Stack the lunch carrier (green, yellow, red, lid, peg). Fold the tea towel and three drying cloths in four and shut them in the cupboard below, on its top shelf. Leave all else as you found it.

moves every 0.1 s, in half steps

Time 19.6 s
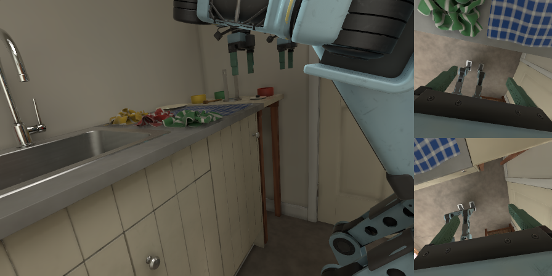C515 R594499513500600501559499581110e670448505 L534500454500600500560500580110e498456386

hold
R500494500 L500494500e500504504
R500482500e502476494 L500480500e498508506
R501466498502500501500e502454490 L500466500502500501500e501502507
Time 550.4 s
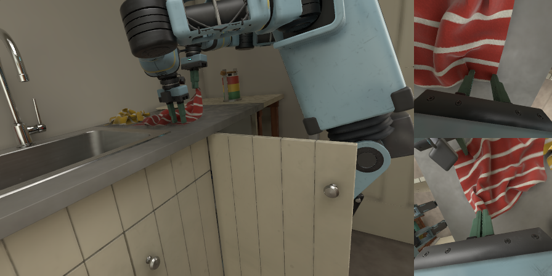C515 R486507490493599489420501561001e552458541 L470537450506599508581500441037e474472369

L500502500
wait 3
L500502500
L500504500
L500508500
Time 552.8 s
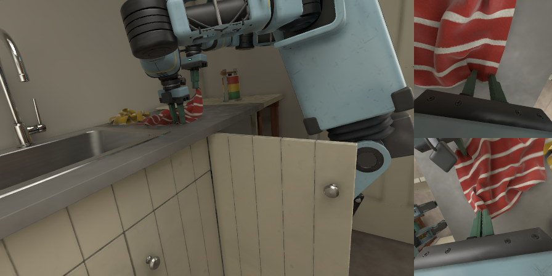C515 R486507490493599489420501561001e552458541 L470538450505599509581502441031e474472369

L500506500498500499496
hold
L501508498
hold
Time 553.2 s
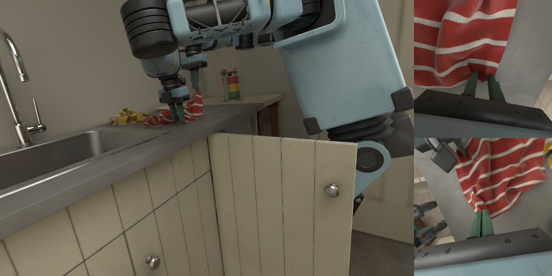C515 R486507490493599489420501561001e552458541 L470538451504600509580502441023e474472369

L503508499501500498493
hold
hold
hold
L501508498499500497493
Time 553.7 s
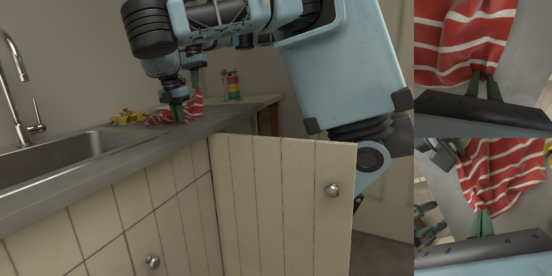C515 R486507490493599489420501561001e552458541 L470538451505599510580502441017e474472369

hold
hold
L501508498498500499503
L501508498498500499497
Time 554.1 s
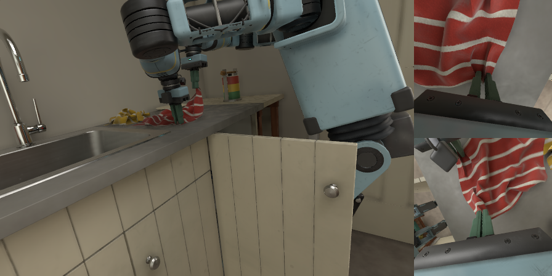C515 R486507490493599489420501561001e552458541 L470538451505599509580501441012e474473369

hold
hold
L501508498499498497503
L501508498501498498495
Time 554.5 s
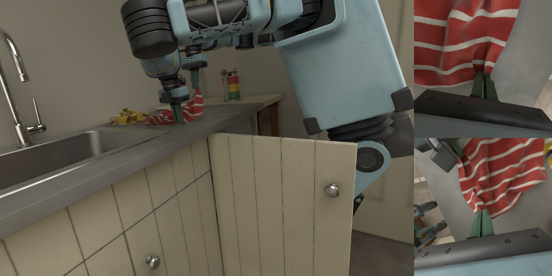C515 R486507490493599489420501561001e552458541 L470538451505599509581501441005e474472369

L501508498500500500500
hold
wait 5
L500502500
L500500500
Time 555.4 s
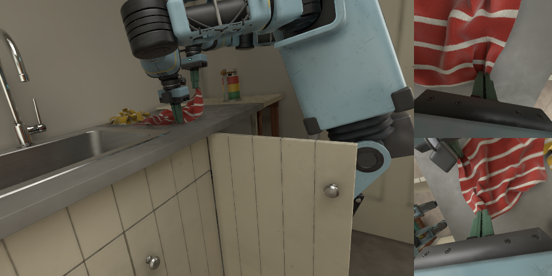C515 R486507490493599489420501561001e552458541 L470538450505599509581502441002e474473369

L500492500499500497500
L499482502
L497474503
L497472503
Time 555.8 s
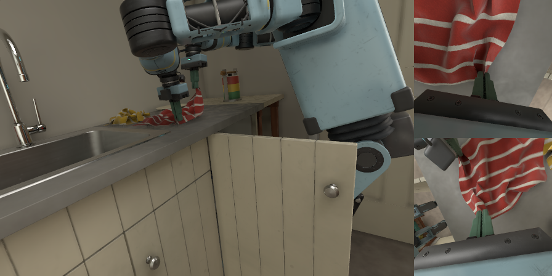C515 R486507490493599489420501561001e552458541 L470534451506599509581501441002e474471369

L499470502498500499500
L499470502
L498474504499500497500
L497478501
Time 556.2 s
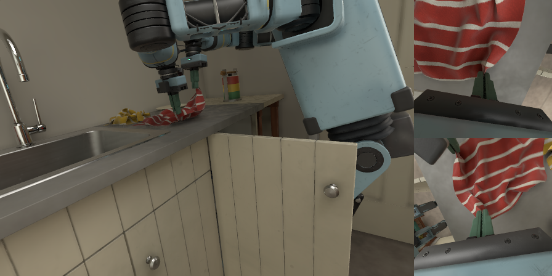C515 R486507490493599489420501561001e552458541 L469528451507599508581499441002e473469370

L497484501
L497490501
L500498500
hold
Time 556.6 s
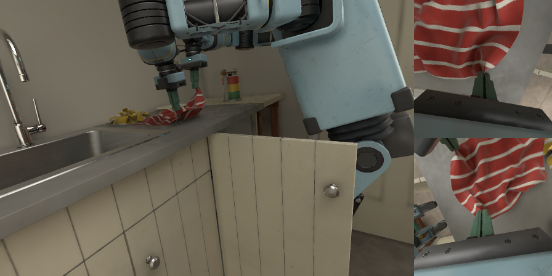C515 R486507490493599489420501561001e552458541 L469525452507599508581499441002e473468370

hold
hold
R504498502 L500496500
R507494503 L501488503
R512486507 L505474504
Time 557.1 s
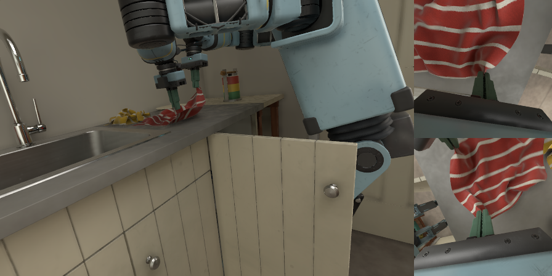C515 R487506491493599489420501561001e553458542 L469524452507599508581499441002e473468370

R519480510 L506462507
R527476514 L508452508500502500500
R529476514501500498500 L509448508e498472510
R528474516 L509446508
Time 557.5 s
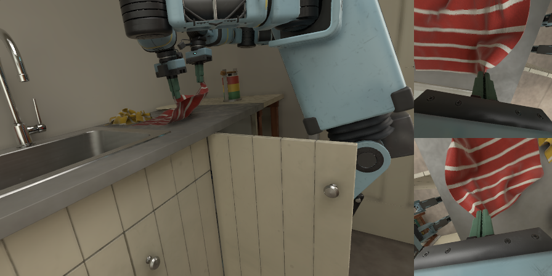C515 R493501494494599490421501561001e556456546 L471513453507599508580499440002e473463372

R529472514 L507446509
R530472517503500499500 L508446508
R528474516 L509446508500502500500
R529472514 L509446508
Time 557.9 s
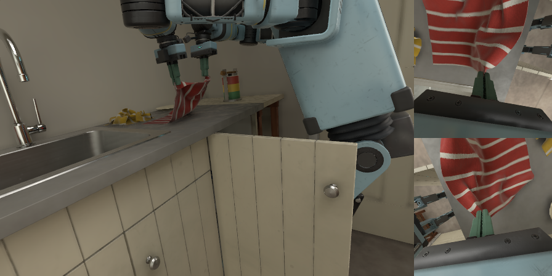C515 R499495497494599491421500561001e560453550 L472501455507599508580499440002e472458374

R532468516 L514446508
R537464516501500498500 L520448509
R539462515 L527450507e502470512
R542456514501498498500 L532450507
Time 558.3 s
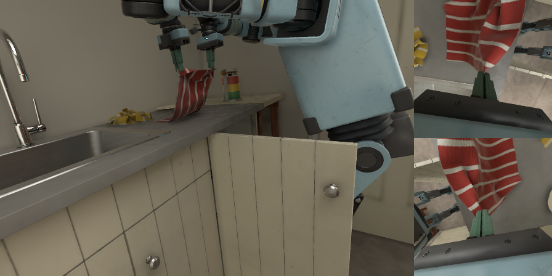C515 R506488500494599492421501561001e565449555 L476491457507599508580499440002e473453377

R542454514501498498500e526470515 L534450508
R544456514 L535450509498498499500
R544454514501500498500 L536450507
R544454514502498496500 L535450509
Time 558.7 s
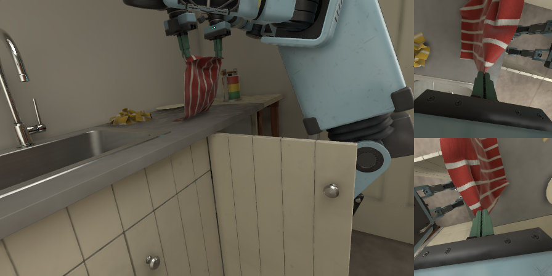C515 R517477504495600492420501560001e572444559 L485478459507600507580499440002e473447381

R542456514 L535452509499500502500
R542456514 L536454507
R542460514503500499500e528474510 L536456507
R538468512e533468510 L532464507e508472517
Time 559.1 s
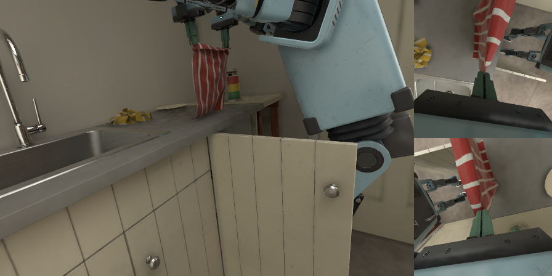C515 R526468507496600494419500559001e578439562 L493469461506600507580499440002e474441385

R532476512501498498500e534466508 L530474506498498499500e507476514
R530480511e531476509 L529480508e506480516
R530484511 L529486508
R528482510501500498500 L529484508
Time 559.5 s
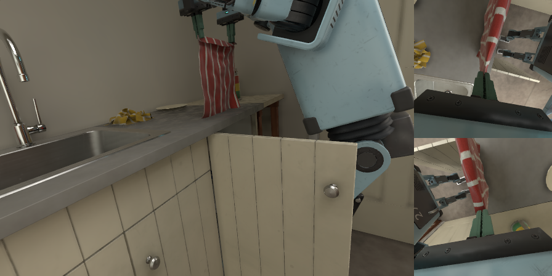C515 R532464509497600494419501559001e585434564 L498465462506600506581499441002e475436389

R528484510 L530484506
R528484510 L530484506
R530484511500498500500 L529484508500498500500
R528486510e528486505 L527486507
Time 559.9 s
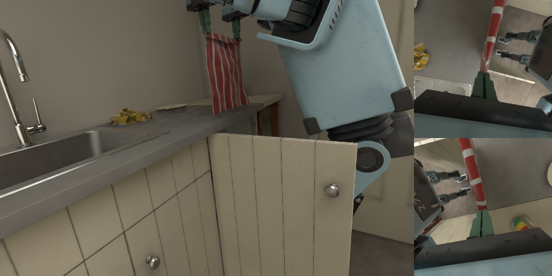C515 R539460512497600494418501558001e590433566 L506461464506600506581499442002e477433392

R524488510e529482504 L524488506
R515492506501500498500e522482500 L516490503
R507494503e510488498 L508494501
Re507492499 L502498501
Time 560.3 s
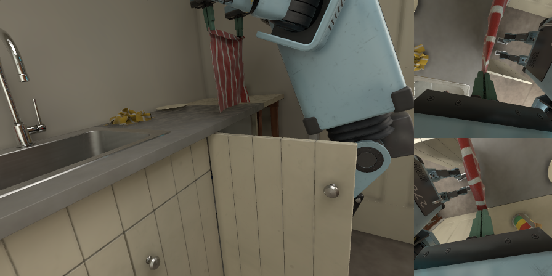C515 R542458513498600495418501558001e595429567 L509459464506600506581499442002e478431394

hold
hold
hold
hold
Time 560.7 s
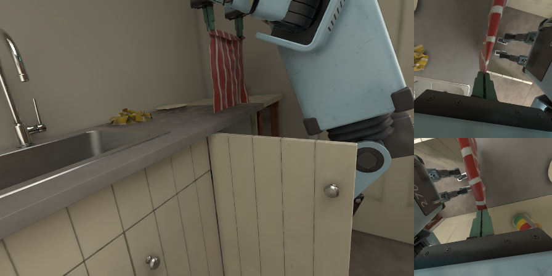C515 R542458513498600495418501558001e595429567 L509459465506600506581499442002e478431394

hold
hold
hold
hold
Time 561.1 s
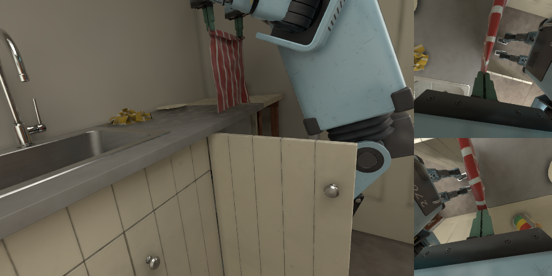C515 R542458513498600495418501558001e595429567 L509459465506600506581499442002e478431394

hold
hold
hold
hold
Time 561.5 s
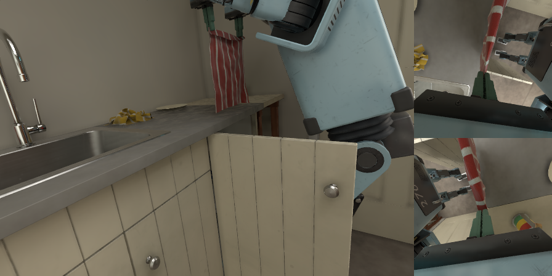C515 R542458513498600495418501558001e595429567 L509459465506600506581499442002e478431394

hold
hold
hold
hold
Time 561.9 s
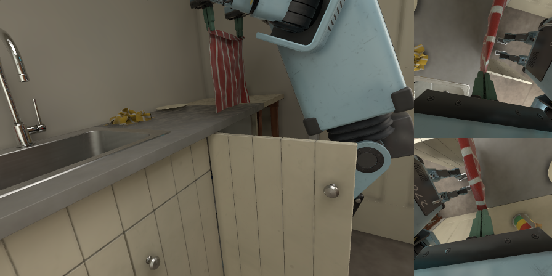C515 R542458513498600495418501558001e595429567 L509459465506600506581499442002e478431394

hold
hold
hold
hold
R499502502 L497502501
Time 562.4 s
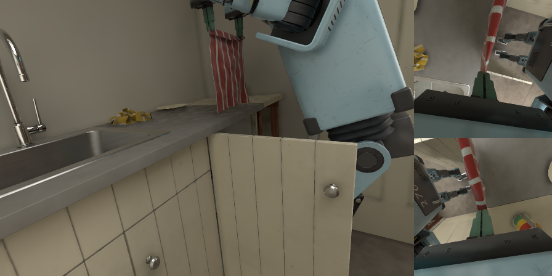C515 R542458513498600495418501558001e595429567 L509459465506600506581499442002e478431394

R497502503 L494502504
R490506509 L490506509
R486510513 L485510511
R482512516 L478512515
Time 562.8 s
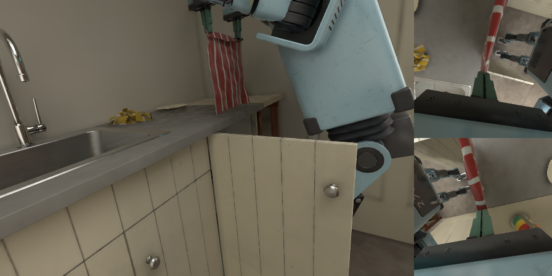C515 R540460515498600495418501558001e594430567 L506461466506600506581499442002e477432395

R479512519502500501500 L478512517e498504504
R477512518 L478512517
R478514517 L478512517
R480514517 L476514516
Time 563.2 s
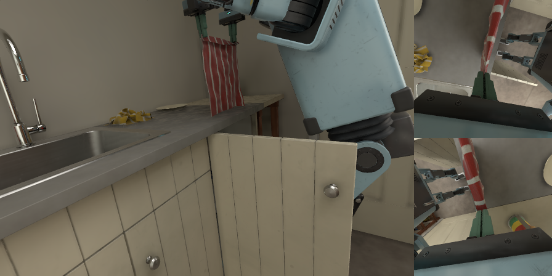C515 R535463519498600495418501558001e593432567 L501463470506600506581499442002e477434397

R479516519 L476516516
R477518518 L475518518
R477522518 L475522518
R477526518 L475524518
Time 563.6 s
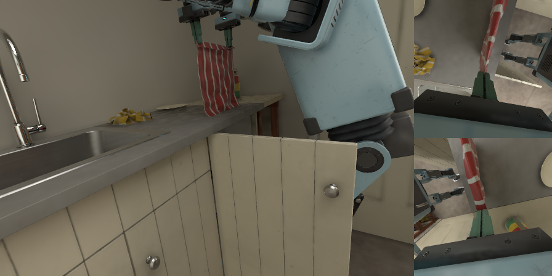C515 R530466522498600495418501558001e591435568 L496467473506600506581499442002e476437399

R474526519 L475524518
R475526518 L475526518
R477526518503500499500 L476526516
R477526518 L476526516
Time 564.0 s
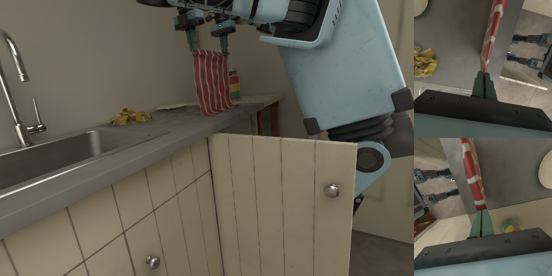C515 R524473527498600496418501558001e588439568 L490473478506600506581499442002e475440401

R477526518e492508499 L477526518e499506506
R477526518e492508499 L475526518e499510508
R477526518e490510498 L475524518e499512508
R477528518 L475526518
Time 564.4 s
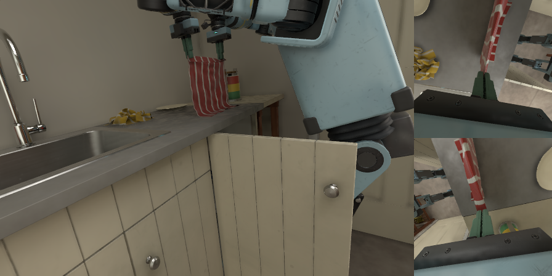C515 R519478531498600496418501558001e586441568 L485479482506600506581499442002e475443403

R476524516502500501500 L476524516
R478528515 L478528515
R480526516 L480526516
R483526514501500498500 L481524514
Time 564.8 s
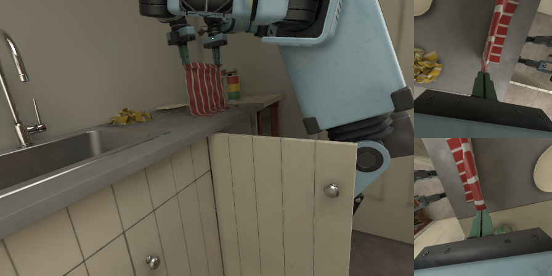C515 R514484534499600496418501558001e584444567 L480485485506600506581499442002e474446406

R483524514 L481524514
R481524514 L481524514
R481526514502500501500 L482524512
R483526514503500499500 L482526512
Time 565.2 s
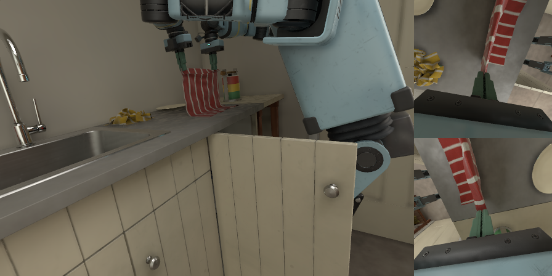C515 R510490537499600497418501558001e581447567 L476490488506600506581499442002e474449408

R484524513 L482526512
R484524513 L484522513
R486520512 L485518511
R492512508 L491514507
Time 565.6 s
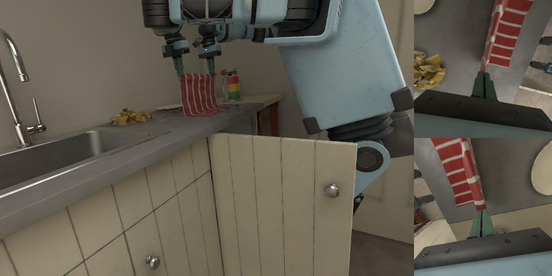C515 R507494539500600497418501558001e579450566 L473495490506600506581499442002e474452410

R496506505 L494508504
R497502501
hold
hold
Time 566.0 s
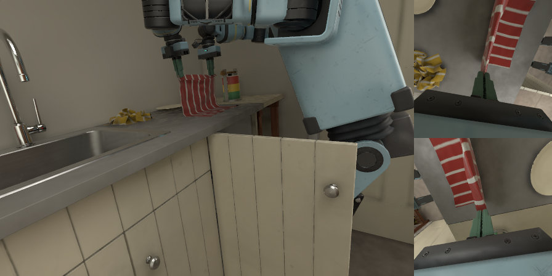C515 R506495540500600497418501558001e579450566 L472496491506600506581499442002e474452411

hold
hold
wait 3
R499502502 L500502500
R497506503 L497506503
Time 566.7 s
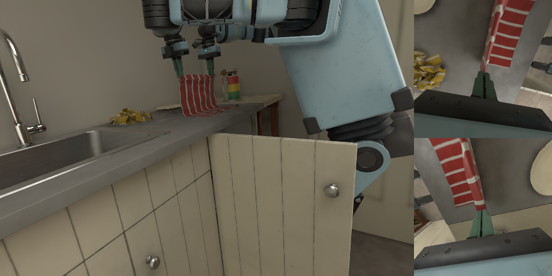C515 R506495540499600497418501558001e579450566 L472496491506600506581499442002e474452411

R493512506503500499500 L491512505
R489516511 L488516508
R486520512e491502496 L486520512
R486522512 L484522513e502504510
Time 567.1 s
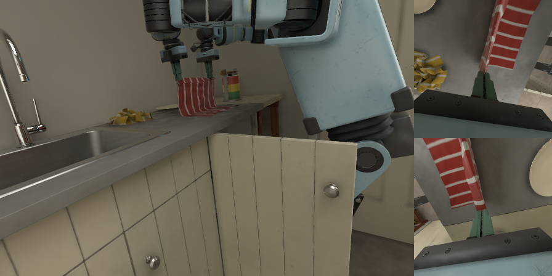C515 R504499542500600498418501558001e577451565 L470500493506600506581499442002e475454413

R487522510501500498500 L487522510
R491520507 L491518507
R502522501 L500524500
R510518496 L509518495
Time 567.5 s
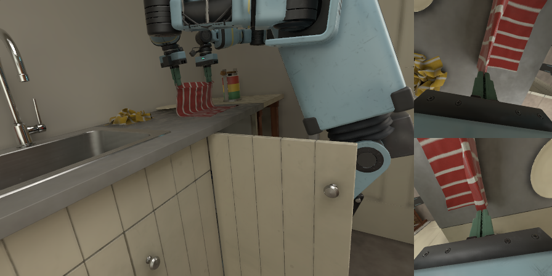C515 R503503542501600499418501558001e576453564 L468504494506600506581499442002e475456414

R517516492 L515514489
R519516486 L520516484
R520516484499500502500 L520516484
R521516487 L519516486
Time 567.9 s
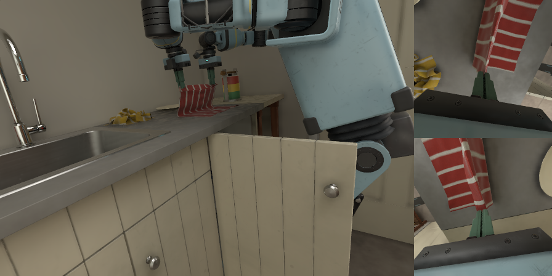C515 R507507540500600499418501558001e579455566 L473508491506600507581499442002e474457411

R521516487 L519516486
R522516485 L522518485
R524520484498500499500 L522520483
R525522482497500501500 L525522482
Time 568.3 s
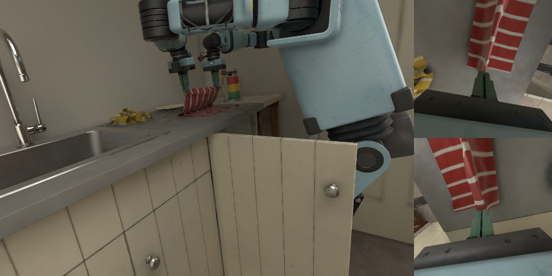C515 R512511536499600498418501558001e582457569 L477512488506600507581499442002e473460407

R525522482 L525522482
R525522482 L526524481e497504481
R528524481498500499500 L526524481
R527524483 L525522482
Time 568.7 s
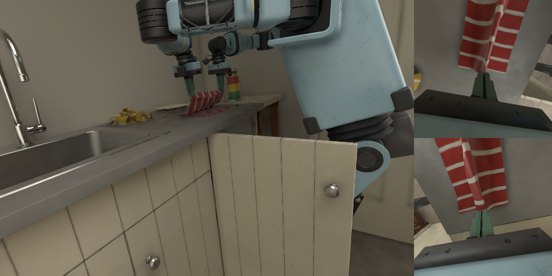C515 R517516533499600497419501558001e585459571 L483517484506600507581499442002e472461403

R524524484 L522524483
R522522485 L520522484
R519520486e508502506 L519520486
R518520488500500500500 L518520488
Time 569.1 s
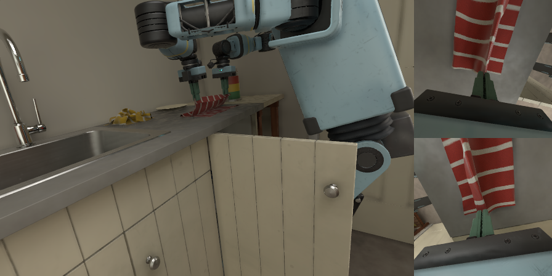C515 R522521529499600497419501558001e587461572 L488522480506600507581499442002e471464401

R516518487 L516520487
R515516489 L515516489
R512512492 L510512491
R506506496 L504506495
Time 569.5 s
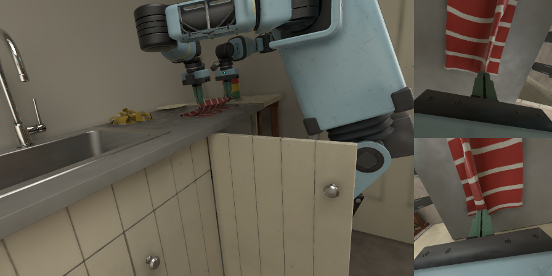C515 R525524527499600497418501558001e589463572 L490525478506600507581499442002e471466399

L501502498
hold
hold
R502502501 L500502500
R503504499 L503504499
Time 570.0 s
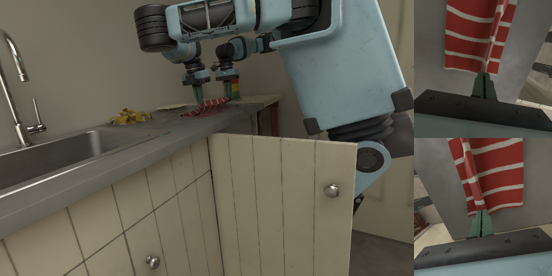C515 R525524527499600497419501558001e589463572 L491525478506600507581499442002e471466399

R506506496 L506506496
R509508493 L509508493
R514512493 L512512492
R515514491 L512514492e501500494
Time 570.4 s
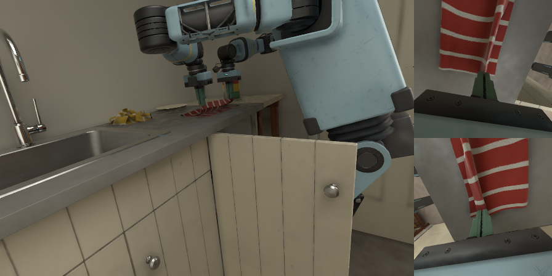C515 R527527526499600497419501558001e589464573 L493527477506600507581499442002e471467398

R512514492 L512514492
R511514494 L512512492
R509516495 L509516493
R505514498 L503516497
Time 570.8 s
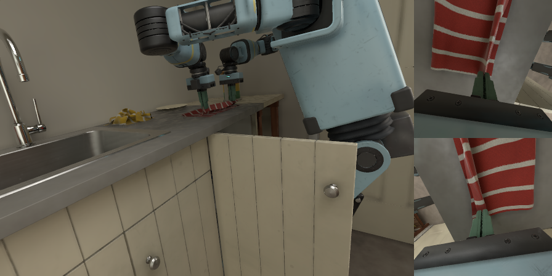C515 R529530525499600497419501558001e590465573 L495530476506600507581499442002e471468398

R503516499 L501516498
R503516499 L500516500
R501514498 L500514500
R500512500 L501512498
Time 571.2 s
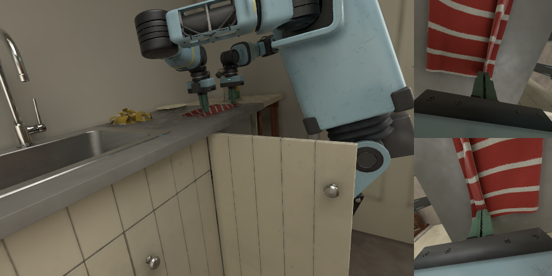C515 R529533524499600497419501558001e590467573 L495534475506600506581499442002e471470398

R500508500 L500508500
R500506500 L500504500
L500502500
hold
hold
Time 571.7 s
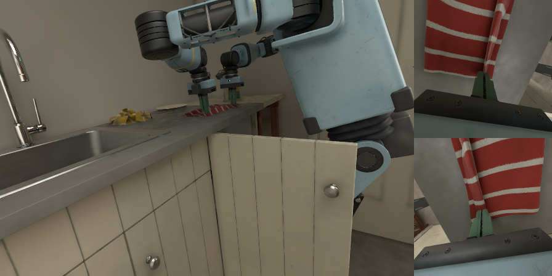C515 R529534524499600497419501558001e590468573 L495535475506600507581499442002e471471398

hold
R502500501500500500510 L500500500500498500510
R503500499500500500509 L501500498500498500508
R503500499500500500518 L503500499500500500511
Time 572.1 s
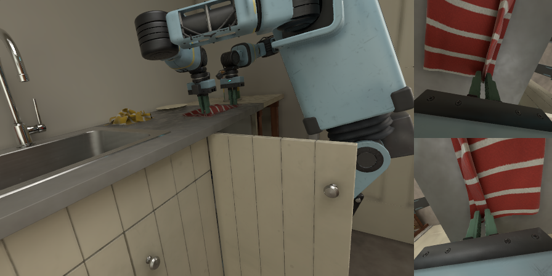C515 R530534524499600497419501558012e590468573 L495535475506600507582499443010e471471398

R503500497 L503500499
R503500497500500500513 L505500498500502500519
R503498497 L503498497
R503494499 L503494497
